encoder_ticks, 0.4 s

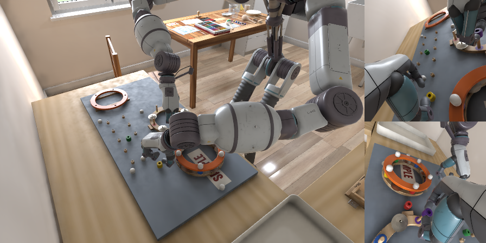R joints 102 32 -110 109 47 -37 43, 622 70 827, 2 2 -100, 57 82 2, 5, tips 24 40 133, 27 75 135, 9 56 78. L joints 66 41 -48 82 81 -62 -43, 773 205 813, 1 -2 -100, -42 91 -2, 14, tips 24 -34 133, 26 -82 135, 9 -54 93. Torso joints 487. Base. Camera 989 676 1428, -43 -63 -64, -82 57 -1
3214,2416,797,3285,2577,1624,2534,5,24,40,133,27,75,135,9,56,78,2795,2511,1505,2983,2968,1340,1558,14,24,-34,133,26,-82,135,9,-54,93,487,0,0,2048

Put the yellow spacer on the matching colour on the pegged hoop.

3202,2415,798,3279,2566,1628,2535,0,26,45,131,28,71,132,9,56,78,2773,2497,1502,2955,2962,1364,1530,14,24,-34,133,25,-82,135,9,-54,93,487,0,0,2048
